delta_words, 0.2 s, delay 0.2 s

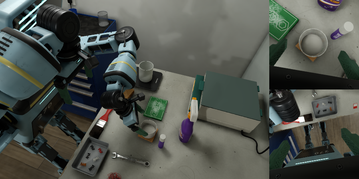R -171 415 391, 0 100 0, -35 0 -94, 110. L 40 704 444, 58 81 5, 9 0 -100, 110. Camera 808, 0 74 67, 100 0 0

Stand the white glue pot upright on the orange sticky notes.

R right 0 L left 22 up 28 near 2 tipaway 0 open 1
